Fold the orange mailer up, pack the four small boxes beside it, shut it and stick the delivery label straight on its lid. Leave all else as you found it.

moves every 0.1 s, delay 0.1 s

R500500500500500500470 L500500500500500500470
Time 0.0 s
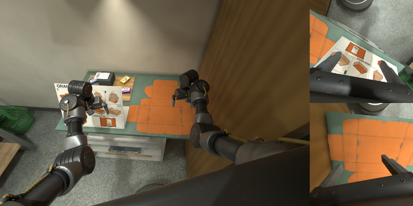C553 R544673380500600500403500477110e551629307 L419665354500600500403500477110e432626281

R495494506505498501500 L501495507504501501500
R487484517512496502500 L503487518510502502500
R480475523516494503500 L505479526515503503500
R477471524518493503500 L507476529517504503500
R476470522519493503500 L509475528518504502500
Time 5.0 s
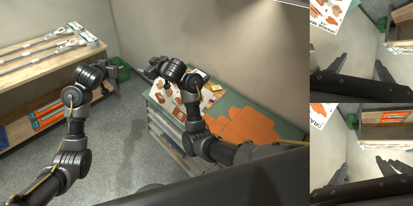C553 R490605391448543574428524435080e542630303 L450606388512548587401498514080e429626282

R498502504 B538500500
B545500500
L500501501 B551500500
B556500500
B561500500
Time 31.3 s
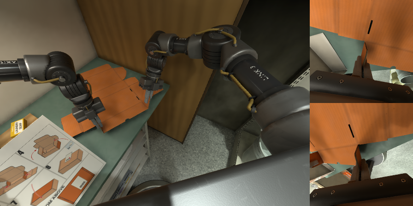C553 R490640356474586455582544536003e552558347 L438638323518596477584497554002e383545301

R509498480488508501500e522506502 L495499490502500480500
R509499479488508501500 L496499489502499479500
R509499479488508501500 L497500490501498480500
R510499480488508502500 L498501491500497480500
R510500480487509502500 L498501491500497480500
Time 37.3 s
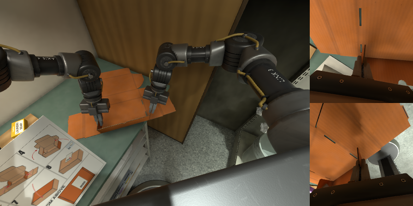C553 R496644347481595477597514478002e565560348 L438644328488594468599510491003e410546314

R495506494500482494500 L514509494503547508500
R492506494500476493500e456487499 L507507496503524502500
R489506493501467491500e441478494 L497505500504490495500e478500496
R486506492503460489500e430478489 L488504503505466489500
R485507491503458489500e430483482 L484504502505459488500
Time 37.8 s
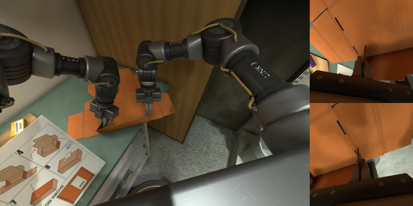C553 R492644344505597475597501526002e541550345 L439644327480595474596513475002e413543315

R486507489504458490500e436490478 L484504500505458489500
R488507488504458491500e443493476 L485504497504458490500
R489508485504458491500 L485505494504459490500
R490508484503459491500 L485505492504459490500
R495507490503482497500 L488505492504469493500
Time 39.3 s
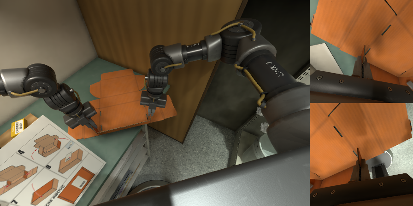C553 R496643342484598487598514489002e563553348 L431643324521598496578486560002e371551293

R500505501 L498504500
hold
R500505501500500500522 L499504500501501501522
hold
hold
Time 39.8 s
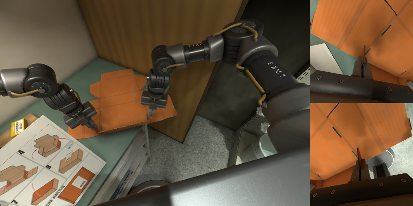C553 R496644341485598486598514489013e563554348 L431644324521598496579486560017e372552293

R500502500
L500499500
L500499499
R501496501 L499496500
R502486502 L497485501
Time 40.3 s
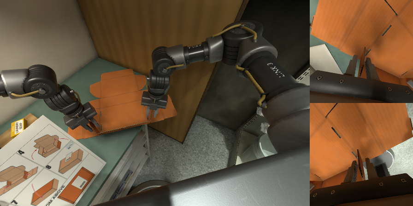C553 R496644341485598487598514489024e564554348 L431644324520598496579486560024e372551293

R503474504 L494474501
R504468504 L494468500
R505470509501498500517 L491471504500501501517e498477496
R507480526502494499500 L481480520501506503500e503480501
R507491544504490498533 L473491535502510504533e511486508
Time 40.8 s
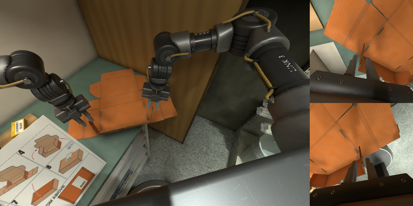C553 R499631347485598488599514493032e566544348 L426631327519598497581487557032e370542291

R505499553505489497500 L470500543503512505500
R501503554505488497528 L473504546503512505528
R495509550506488497500 L479510546503512506500
R489515548506488497509 L485515547504512506509
R485521547506488497500 L489520548504512506500
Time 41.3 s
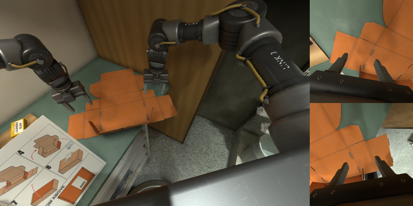C553 R498633372492599494599509514080e553543347 L414633349510600498592492538080e382541300

R484527543506489497500 L492526545504511505500
R486534533505492498500 L495534535503508504500
R490538522503495499500 L497539523502505503500
R495531511 L499532512
R498522503 L500522504
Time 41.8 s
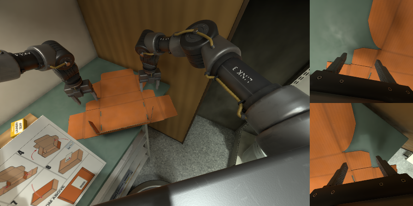C553 R492648387495600498596505527080e532556342 L411648365504600500596496527080e397552309

R500514500 L500514500501500500500
R500509499 L501509499
hold
R500502500
hold
hold
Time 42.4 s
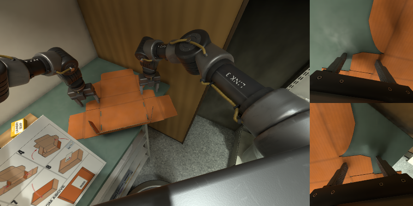C553 R492652387496600499596505527080e531559342 L411652365504600501596496526080e398555310

R492502498 L508502502
R486502496500500500500 L514502504
R486502496 L514502504
R492501498 L507501502
R496496499 L504496501
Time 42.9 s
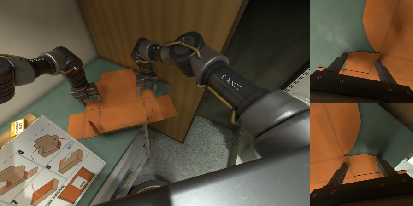C553 R489652386497600499596503527081e527559340 L415652366503600501596497527081e401555311

R495489499 L504489501
R494484498 L505483501
R493481497 L507481501
R490481496 L510481502
R489484496 L510484503
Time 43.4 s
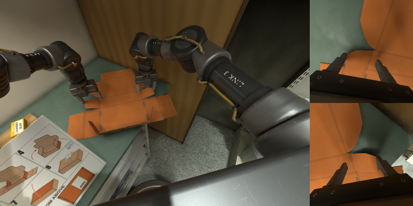C553 R487645386497600500596503526082e527554341 L416645366503600501596497527081e400550311

R495497498 L505496502
R501509500 L499508500
R507512502 L493512498
R509508502499500502500 L490508498
R511507503499500504500 L488507497501500497500
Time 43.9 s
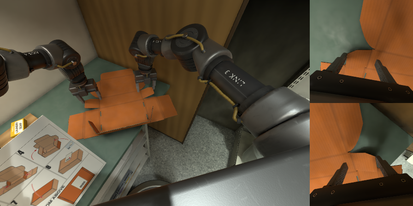C553 R489646386496600499596504527080e529555341 L415646366504600501596496526080e399551310

R512510502499500505500 L489510496501500495500e486504494
R506511501499500505500e517505504 L495511498502500494500
R499510499498500505500e509504502 L501509500501500495500
R497505499 L503505501501500497500
hold
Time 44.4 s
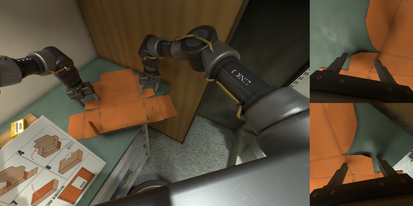C553 R491651386489599497596512527080e536557343 L413651365511599503596488526080e395553308

hold
hold
R500500500
R497500500500500501500 L502499501500500499500
R493498499500500502500 L506498502500499498500
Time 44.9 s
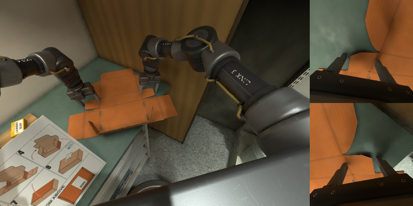C553 R491651387488599497596512527080e536557344 L413651365512599503596488526080e395553308

R492493498499500503495 L508493502501499497495
R493485498499500504500 L507486501501500496500
R496479499499500505485 L505480501502500495488
R494478498499499506500 L506479501502500494500
R490481496498499506489 L511481503502501494489
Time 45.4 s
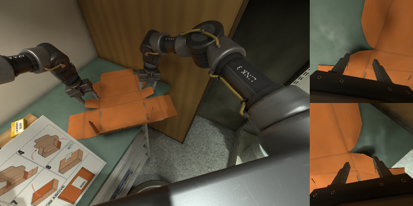C553 R488643386481598496595519526066e540553345 L415644366518598505594481527065e391550306

R490483497498500506500 L510484503501500494500
R489485497498500506490 L511486503501500494490
R488486497498500506500 L511487503502500494500
R488494496498500507500 L512493503502500493500
R489505496497500510500 L510504503503500490500
